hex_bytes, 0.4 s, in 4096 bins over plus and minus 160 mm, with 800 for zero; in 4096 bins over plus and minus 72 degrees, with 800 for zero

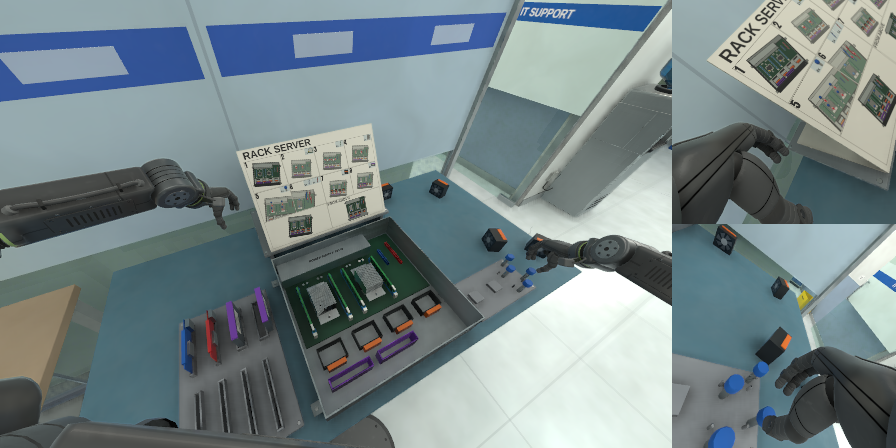R 584 551 371, 0 100 0, 7 0 100, 31, tips 13 18 105, 20 61 106, 6 61 105, -8 34 56, -18 33 50. L -290 421 436, 0 100 0, -8 0 -100, 58, tips 13 -4 105, 20 -75 105, 6 -74 105, -8 -34 56, -18 -33 50. Base. Camera 638, 0 72 69, 100 0 0

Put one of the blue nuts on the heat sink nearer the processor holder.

78D7E891080F7F18009E7800800800800800800800800800800800800800800800800800800800800800483800800800800800800800800800800800800800800800800800800
